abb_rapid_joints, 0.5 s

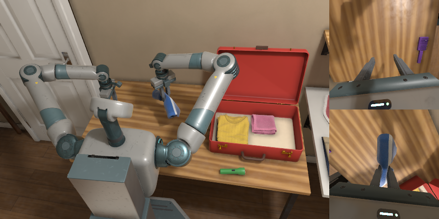R joints 120 30 -108 113 114 -79 37, 520 -106 966, 0 0 -100, 64 -77 0, 19. L joints 122 43 -117 123 107 -75 -19, 494 209 912, 0 0 -100, -100 3 0, 70. Torso joints 574. Base. Camera -578 -393 2050, 67 19 -72, 15 -98 -11
T_ROB_R: MoveAbsJ [120.4,29.5,-107.5,112.6,113.8,-79.1,36.7], vmax, fine, tool0;
T_ROB_R: g_MoveTo 18.7;
T_ROB_L: MoveAbsJ [121.9,42.9,-116.9,123.3,107.1,-74.8,-19.1], vmax, fine, tool0;
T_ROB_L: g_MoveTo 70.5;
Set_torso [574.2];
Set_base [0.0,0.0,0.0];

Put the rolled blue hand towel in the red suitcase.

T_ROB_R: MoveAbsJ [124.0,33.5,-110.4,115.8,115.0,-78.6,56.0], vmax, fine, tool0;
T_ROB_R: g_MoveTo 16.3;
